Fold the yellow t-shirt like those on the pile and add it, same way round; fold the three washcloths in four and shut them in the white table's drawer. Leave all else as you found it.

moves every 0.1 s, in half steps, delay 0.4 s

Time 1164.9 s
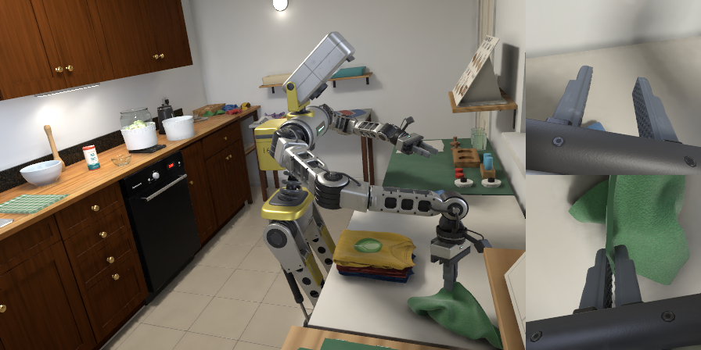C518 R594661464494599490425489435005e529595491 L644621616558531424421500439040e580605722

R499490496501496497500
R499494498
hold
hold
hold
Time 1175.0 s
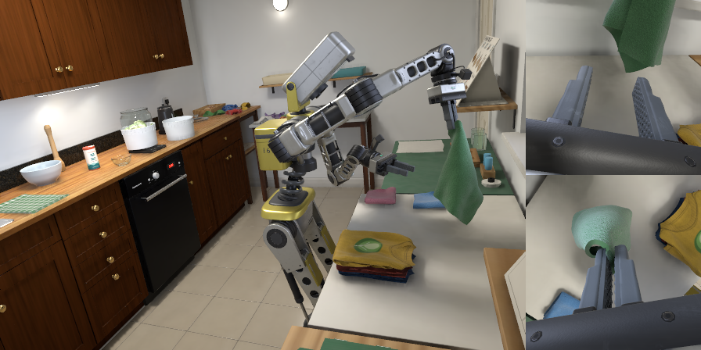C518 R629579541506596472414490450005e562543528 L610621577569518430429500430040e561650676

hold
hold
hold
hold
hold
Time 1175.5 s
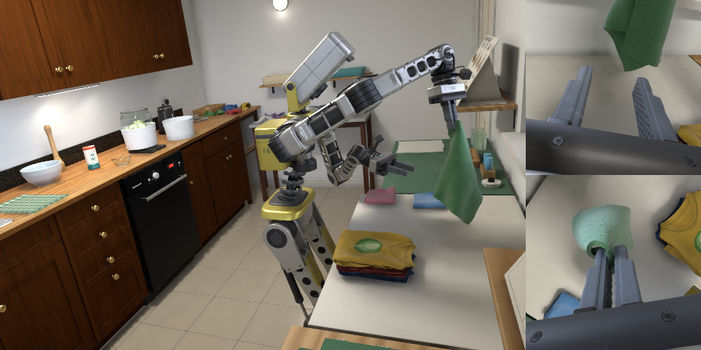C518 R629579541506596471414490450005e562543528 L610621577569518430429500430040e561650676

hold
hold
hold
hold
hold
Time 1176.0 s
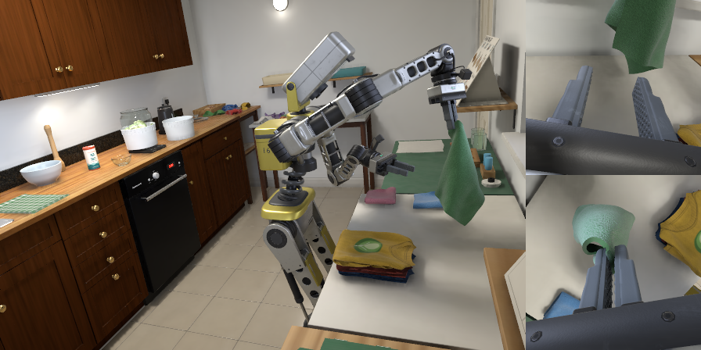C518 R629579541506596471414490450005e562543528 L610621577569518430429500430040e561650676

hold
hold
hold
hold
hold
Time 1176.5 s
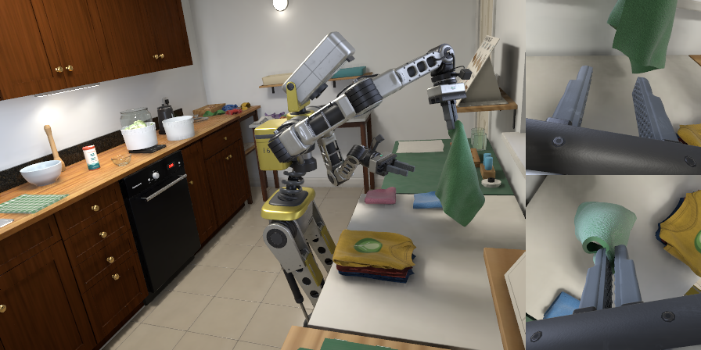C518 R629579541506596471414490450005e562543528 L610621577569518430429500430040e561650676

hold
hold
hold
hold
hold
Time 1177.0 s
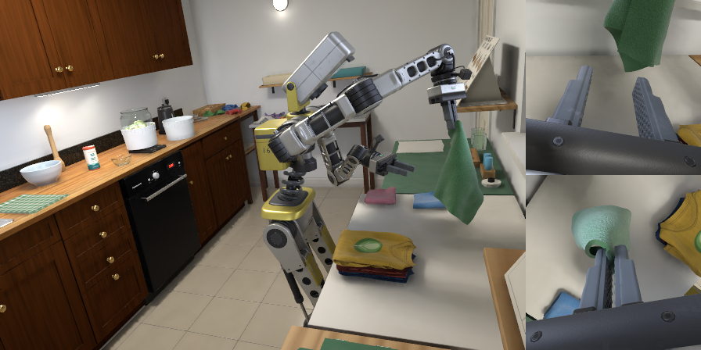C518 R629579541506596471414490450005e562543528 L610621577569518430429500430040e561650676

hold
hold
hold
hold
hold
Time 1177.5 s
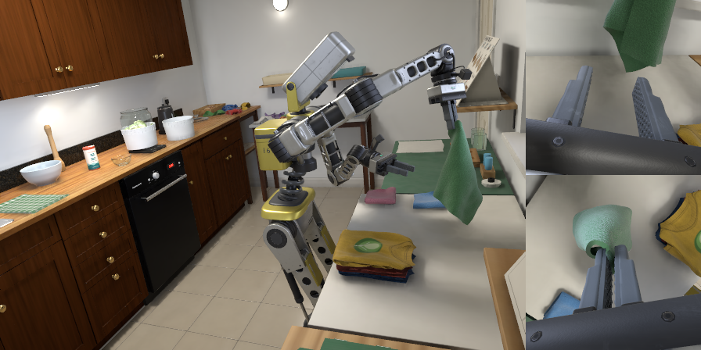C518 R629579541506596471414490450005e562543528 L610621577569518430429500430040e561650676

hold
hold
hold
hold
hold
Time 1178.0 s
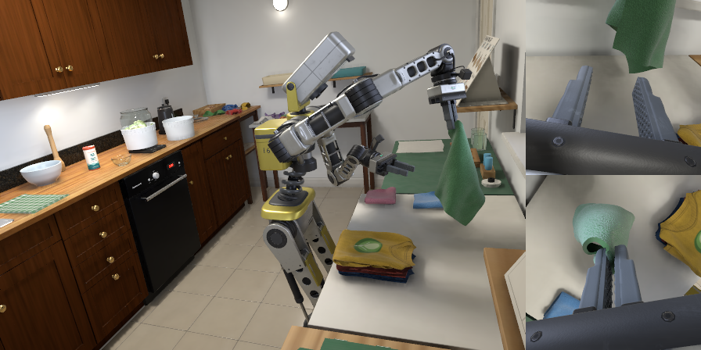C518 R629579541506596471414490450005e562543528 L610621577569518430429500430040e561650676

hold
hold
hold
hold
hold
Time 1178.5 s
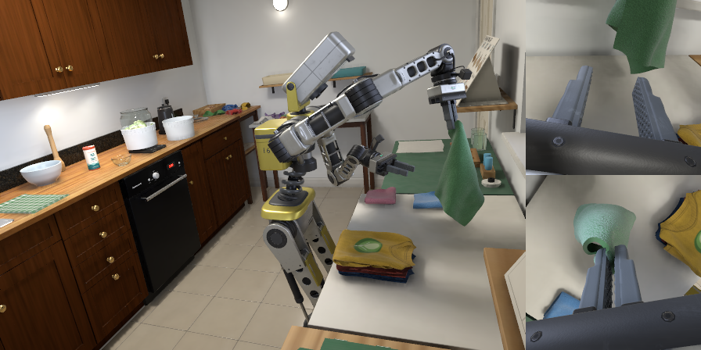C518 R629579541506596471414490450005e562543528 L610621577569518430429500430040e561650676

hold
hold
hold
hold
hold
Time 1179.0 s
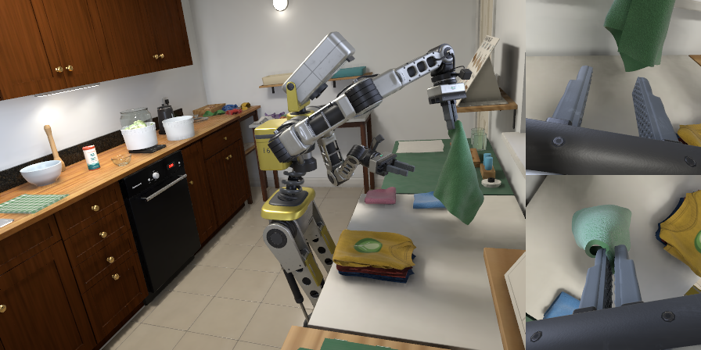C518 R629579541506596471414490450005e562543528 L610621577569518430429500430040e561650676

hold
hold
hold
hold
hold
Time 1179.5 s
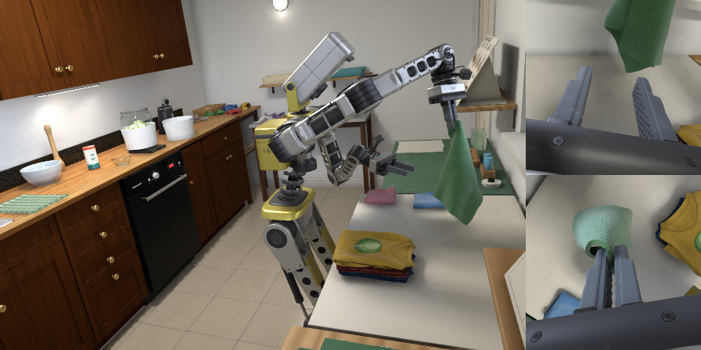C518 R629579541506596471414490450005e562543528 L610621577569518430429500430040e561650676

hold
hold
hold
hold
hold
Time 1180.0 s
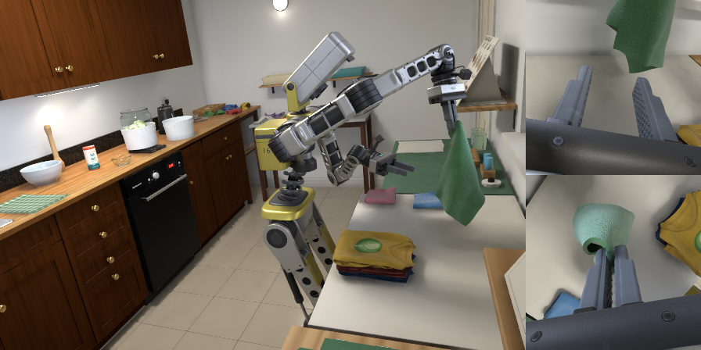C518 R629579541506596471414490450005e562543528 L610621577569518430429500430040e561650676

R500500500500498500500
hold
R500500500500498500500 L500500500499502498500
hold
R500500500498498501500 L500502500
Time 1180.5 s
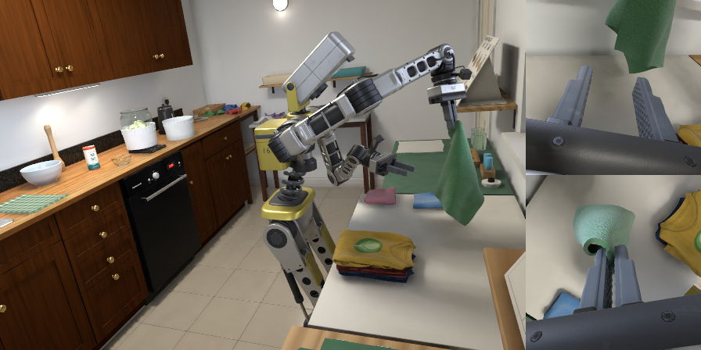C518 R629579541506596471414490449005e562543528 L610621577569518430429500430040e561650676

R500500500498496501500
R498500501500496500500 L499500498
R498500501502496499500 L499500498500502500500
R500500500500496500500
R500500500500494500500 L502502499
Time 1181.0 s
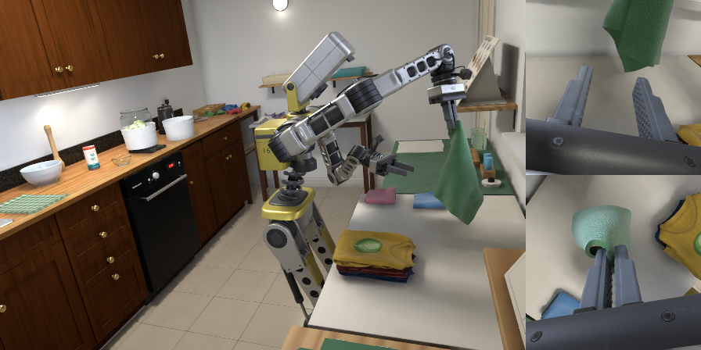C518 R629579541506596471416489447005e562543528 L610621577569517429428500430040e561650676

R500500500500494500500 L501502497500502500500
R500498500500494500500
R500500500500492500500 L499502498500502500500
R500500500500490500500 L499502498500504500500
R500500500500490500500 L501502497
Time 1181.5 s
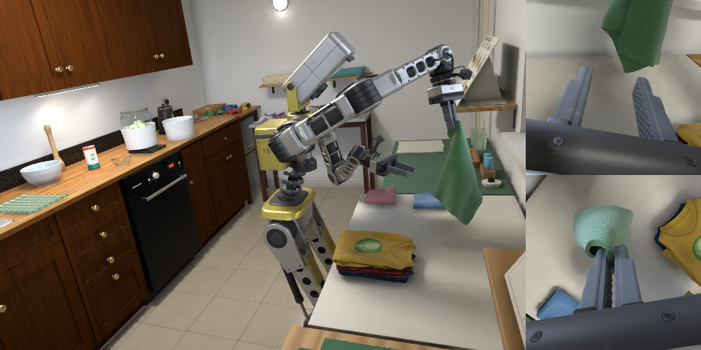C518 R629579541508596472418490443005e562543527 L610622577568517429427500431040e562650677

R501500502500490500500 L501502497500502500500
R500500500500488500500 L501504497500504500500
R500500500500488500500 L501504497
R500500500500486500500 L500502496499504498500
R498500501500486500500
